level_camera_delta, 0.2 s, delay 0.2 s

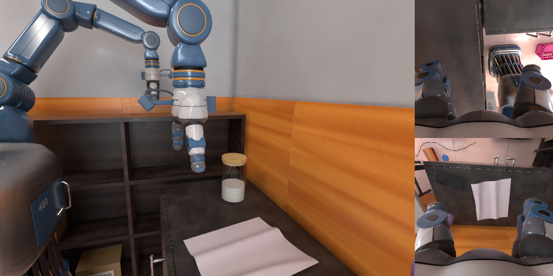R -33 108 388, 0 100 0, -26 0 96, 115, tips 0 -72 116, 15 70 117, -15 70 117. L -229 20 903, 0 100 0, 27 0 -96, 115, tips 0 72 116, 15 -71 117, -15 -71 117. Camera 429, 0 22 98, 100 0 0

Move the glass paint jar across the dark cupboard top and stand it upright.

R500500500 L520501472500511484500
